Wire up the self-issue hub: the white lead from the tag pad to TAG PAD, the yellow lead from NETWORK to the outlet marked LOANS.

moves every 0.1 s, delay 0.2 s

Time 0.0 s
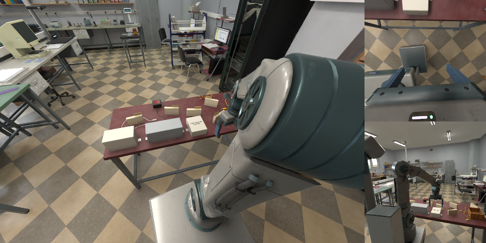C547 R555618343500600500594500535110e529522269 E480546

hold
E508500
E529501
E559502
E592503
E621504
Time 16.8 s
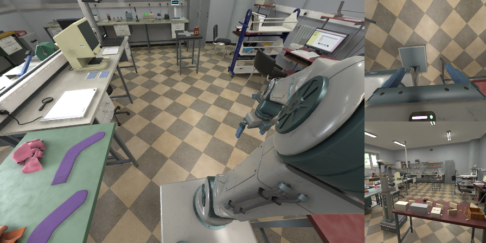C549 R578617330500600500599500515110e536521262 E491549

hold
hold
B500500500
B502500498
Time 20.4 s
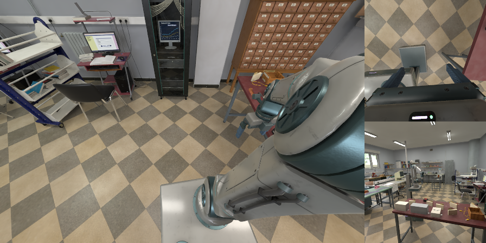C549 R578617329500600500599500515110e536521262 E492549

B529499470
B524499477
B519499484
R499500500 B513499489
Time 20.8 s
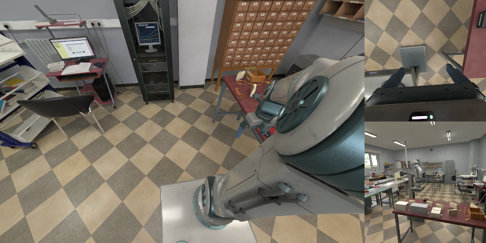C549 R578617329500600500599500515110e536521262 E492549

B508500494
B504500498
B508500499
B519500499
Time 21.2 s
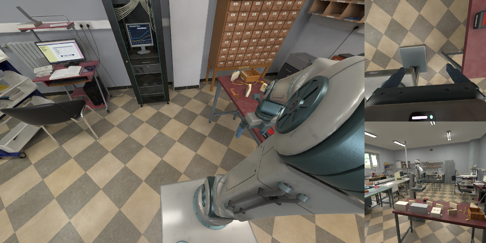C549 R578617330500600500599500515110e536521262 E491549

B532500500
B544500505
B553500507
B560501507
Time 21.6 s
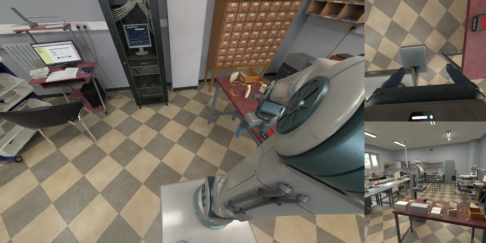C549 R578617330500600501599500515110e536521263 E491549

B565501507
B567501507
B566502505
B562502505
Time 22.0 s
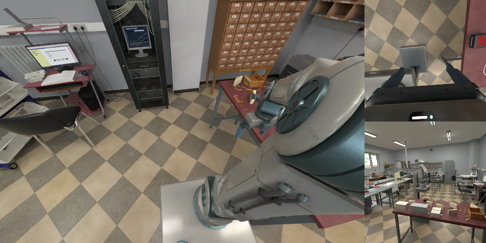C549 R578617330500600500599500515110e536521262 E491549

B556502503
B547502501
B537501500
B526501499
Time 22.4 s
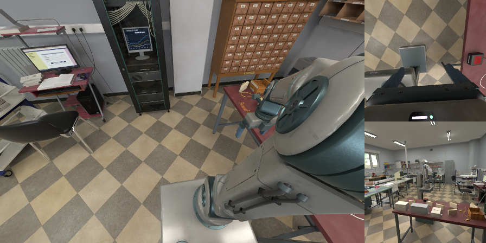C549 R578617329500600500599500515110e536521262 E491549

B514501498
B505501497
B502501491
B505501484
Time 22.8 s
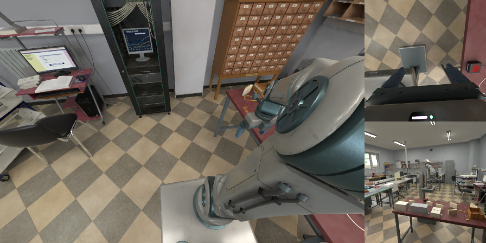C549 R578618329500600500599500515110e536521262 E492549

B510501476
B515501470
B518501463
B520500456
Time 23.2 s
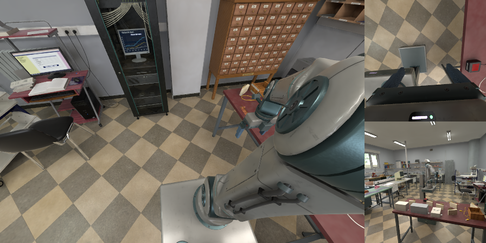C549 R578617330500600500599500515110e536521262 E491549

R501500500 B523500449
B526500443
B529499437
B531499429
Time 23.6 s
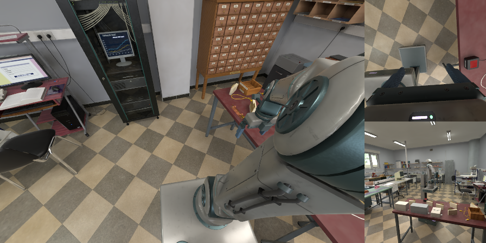C549 R578617330500600500599500515110e536521263 E491549

B533498425
B536498421
B538497417
B539497414
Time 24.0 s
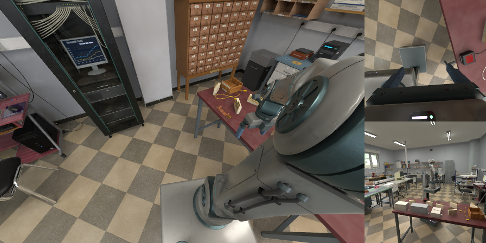C549 R578617330500600500599500515110e536521262 E492549

R501500500 B540497412
B541496411
B542496409
B543496409
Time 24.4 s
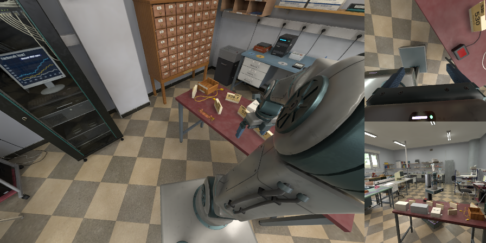C549 R578617330500600500599500515110e536521263 E492549

B543496411
B542495410
B542495411
B541496415
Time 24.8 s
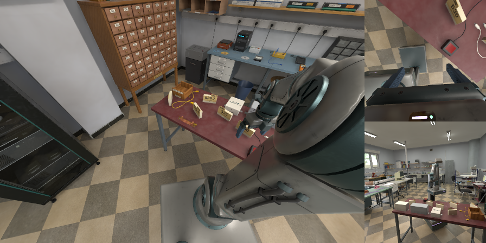C549 R578617329500600500599500515110e537521262 E492549

B540496420
B539496422
B538496425
B536496430
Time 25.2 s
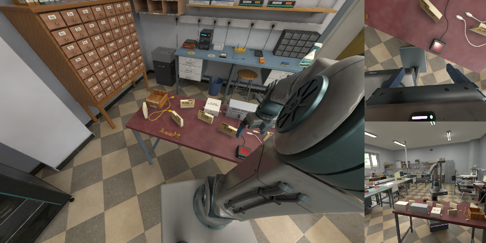C549 R578617329500600500599500515110e537521262 E492549

B533497434
B531497439
B529497444
B526497449
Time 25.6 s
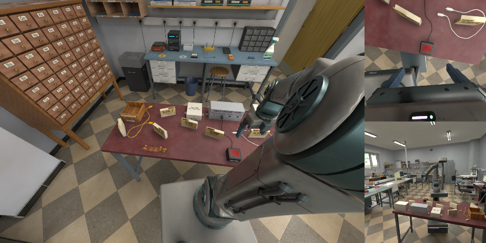C549 R578617329500600500599500515110e536521262 E492549

B523498456
B520498462
R499500500 B517498467
B513498473
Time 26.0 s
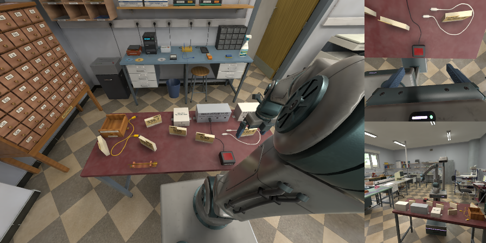C549 R578617329500600500599500515110e536521262 E491549

B510498480
B506498486
B503498493
hold
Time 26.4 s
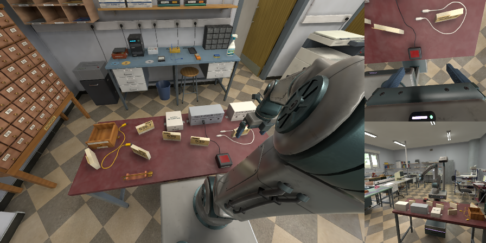C549 R578617330500600500599500515110e536521262 E491549

hold
hold
R499500500500500500460 B500500500
R495502502500498500460
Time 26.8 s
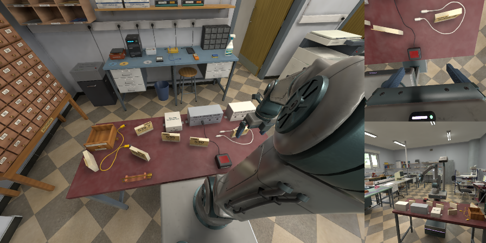C549 R578617330500600500599500515110e536521262 E491549

R488504504500495500460
R476507509500490500466
R465510512500486500500
R456513516500483500500
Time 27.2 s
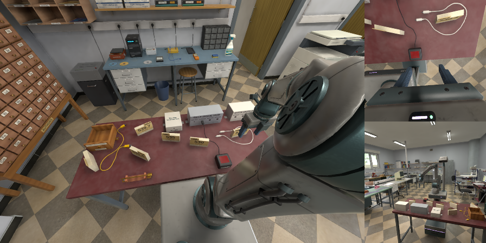C549 R576618330500600500598500519065e536521262 E491549

R452515517500481500500
R450515518500480501500
R450515518500480501500
R450515518500480501500
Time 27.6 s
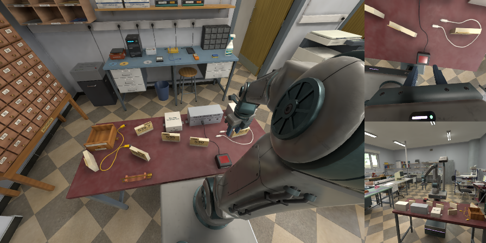C549 R559623337501600500591499541040e536521264 E491549

R450515518500480500500
R450515518500481500500
R450515518500481501500
R451516518500480501500
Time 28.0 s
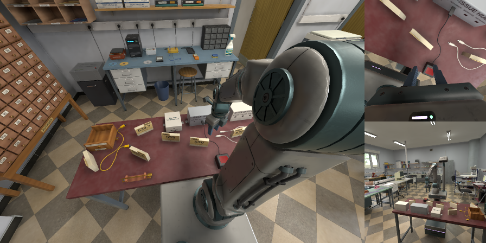C549 R537630344501600500575500566040e533521273 E491549

R451515518501480501500
R450515518501480501500
R450515518500480501500
R451516518500480500500
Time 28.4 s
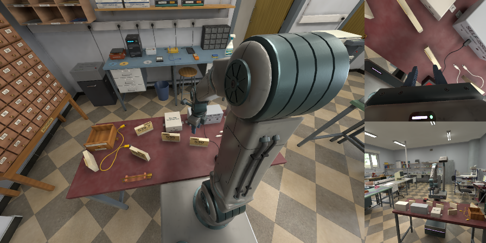C549 R516636352500600500553500585040e528522285 E491549

R451515518500481500500
R454514516500482501500
R460512514500484501500
R472509511500489501500
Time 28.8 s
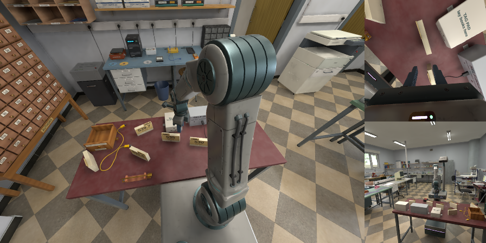C549 R495643360501600500526500596040e519527299 E491549

R483505506501493500500
R492502503
hold
R500500500500500501500
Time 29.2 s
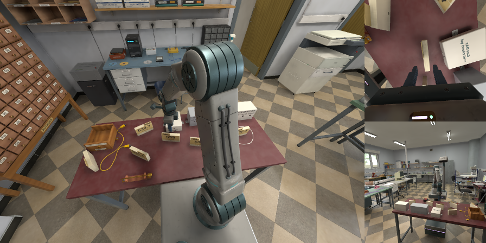C549 R482647364500600500509500600040e514531306 E492549

hold
hold
R500504501
R500510501
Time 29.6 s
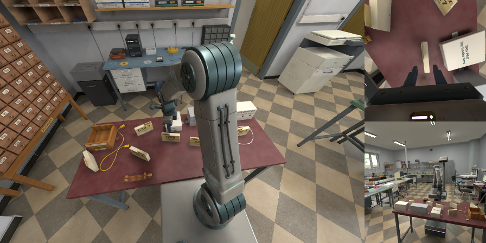C549 R481647364500600500508500600040e513531307 E491549

R499519501
R498526501
R498532501
R500533501500500499500
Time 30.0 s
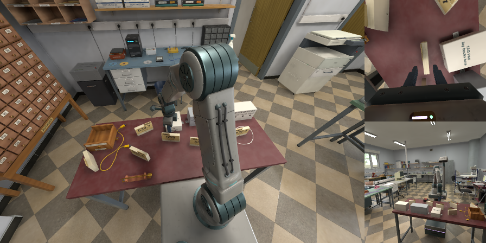C549 R481651365500600500508500600040e512533309 E491549

R501532500
R500529500
R500522499
R500514500
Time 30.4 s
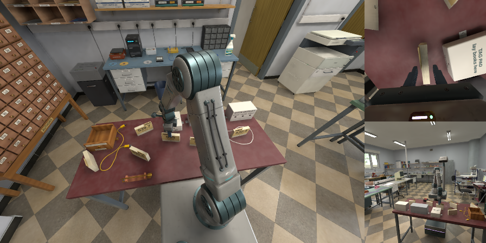C549 R481665365501600500508500600040e508538317 E491549

R500506500
hold
R500500500
R500500500500500500477
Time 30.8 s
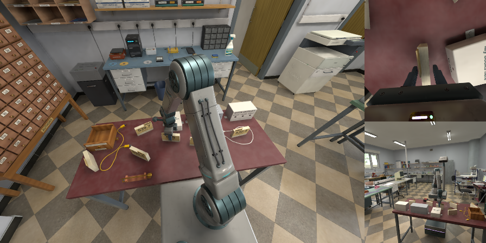C549 R481671365500600500508500600040e506542321 E491549

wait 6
R500500500500500500494
hold
hold
R500499494
R499498489
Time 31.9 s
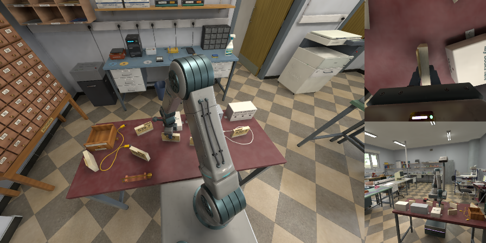C549 R480672365500600500508500600021e506542321 E491549

R498498484
R497499481
R498500482
R498501486
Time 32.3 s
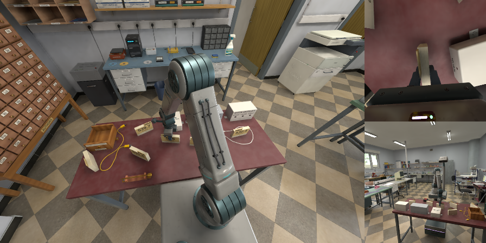C549 R480671361500600500508500600021e505540319 E491549

R499501492
hold
hold
hold
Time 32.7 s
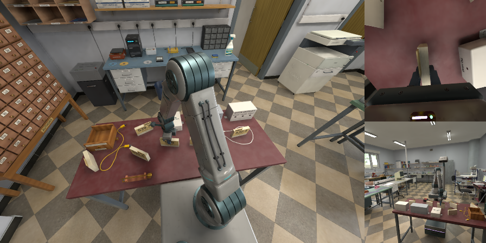C549 R479672355500600500508500600021e504539317 E491549

R500499500500500500512
hold
hold
hold
R500497500
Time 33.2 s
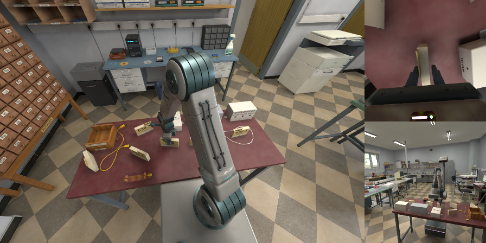C549 R479671355500600500508500600033e504539316 E491549

R500491500
R500481500
R501468500
R502458501e514482473
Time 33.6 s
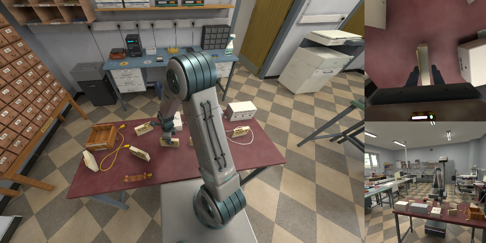C549 R479669355501600500508500600033e505538315 E491549

R504454502e516482471
R512461504500499500497e517485477
R526474508500498500500e518490485
R538487511500497501500
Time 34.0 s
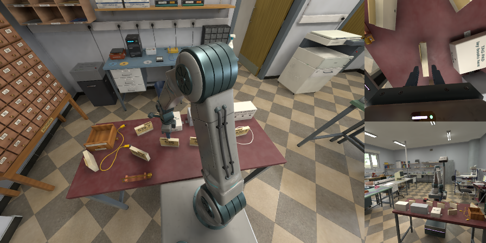C549 R480651356500600500508500600032e511531305 E491549

R546495513499497500500
R550499515499497500500
R551500516500496500500
R551500515501496500500
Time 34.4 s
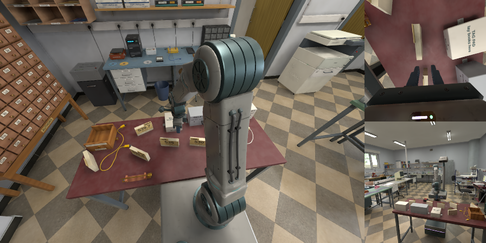C549 R497646360500600500504500600030e519528301 E491549

R551499515501496500500
R551500515500497500500
R551500515500497500500
R551500515500496500500
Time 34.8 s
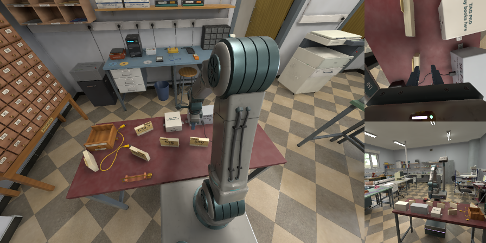C549 R519646367500600500498500600030e526528303 E491549

R551500515500496500500
R551500515500497500500
R551501515500497499500
R551503515500496499500
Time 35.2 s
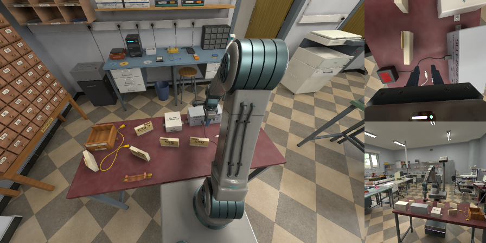C549 R540646373499600500492500600030e533529308 E491549

R550507514500496500500e518511518
R547512513501497500500
R542518512501498500500
R532518509500498500500
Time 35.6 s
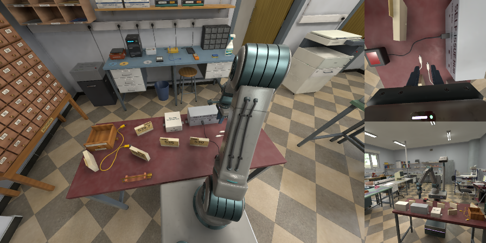C549 R562648379499600499487501599030e541533314 E491549

R520514506
R510508503
hold
hold
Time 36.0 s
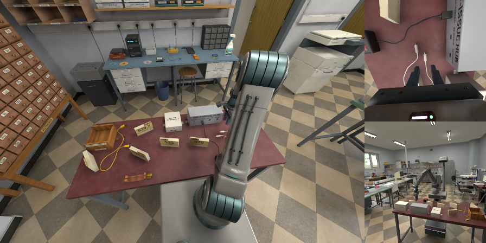C549 R573655383499600499485501599030e549539321 E491549

hold
hold
hold
R500505500
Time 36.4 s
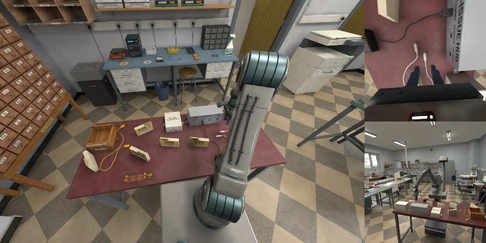C549 R574655383499600500485500599030e549540322 E491549

R499512500
R499525499500499499500
R499535499501499499500
R499541499
R500542499
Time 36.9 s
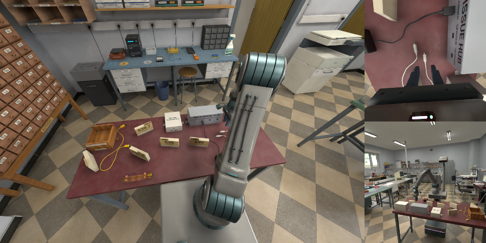C549 R574660383500600500484500599030e550542325 E491549

R500536499
R500527500
R500517500
R500511500
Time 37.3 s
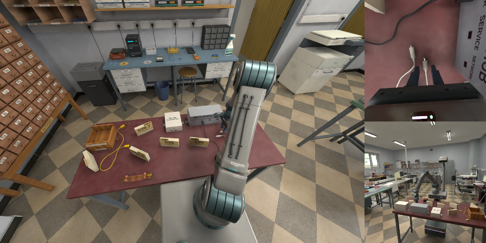C549 R574677383500600500484500599030e553550333 E491549

R500506500
hold
hold
R500500500500500500470
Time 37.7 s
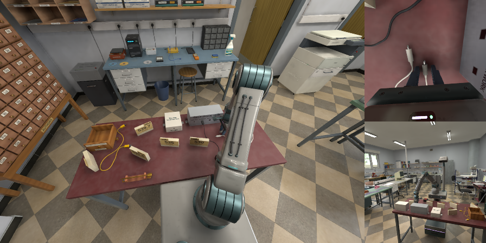C549 R574683383500600500484500599030e555553336 E491549

hold
hold
hold
hold
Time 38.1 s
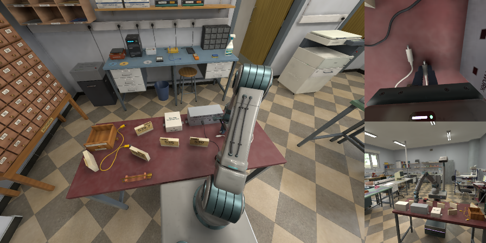C549 R574683383500600500484500599012e555553336 E491549

hold
R500494500
R500486500e494492494
R501472500
R502461500500501500500
R505452500500502500500
R509449500500502500500
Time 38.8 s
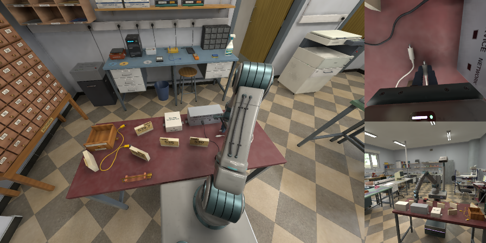C549 R574677383500600501484500599012e553550333 E491549

R513448500499503500500
R517448500499505500500
R520449500500506500500
R521449499500507500500
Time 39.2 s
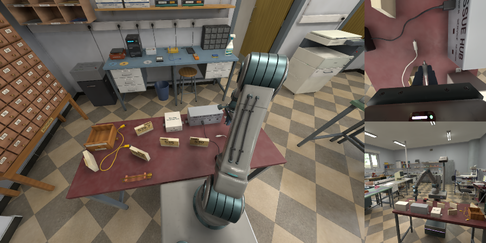C549 R577656383501600500487500599012e550540322 E491549

R520449495500509500500
R517450490500511500500
R511454479500515500500
R503460468499519500500
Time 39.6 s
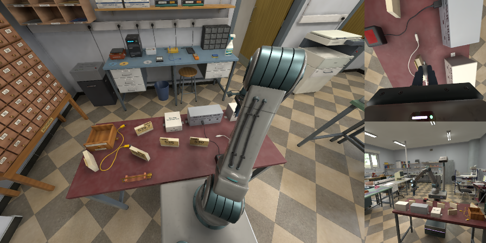C549 R586634381501600500498500600012e550534313 E491549

R493471459499522499500
R485482454499524499500
R473492457499525500500
R463500465499526500500
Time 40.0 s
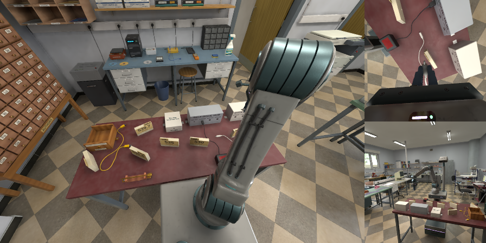C549 R587617369501600500525500597012e545527299 E491549

R454508479499524500500
R450513492499521500500
R449517503499518500500
R449519510500515500500
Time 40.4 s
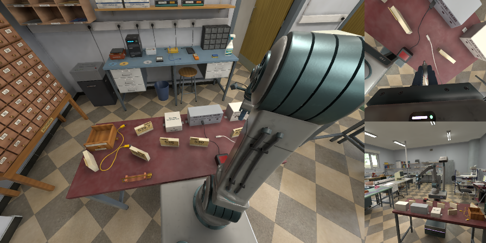C549 R573617355501600500558499582012e538522283 E491549

R450520513500514500500
R451520514500514500500
R451519515500513500500
R450519515500513501500
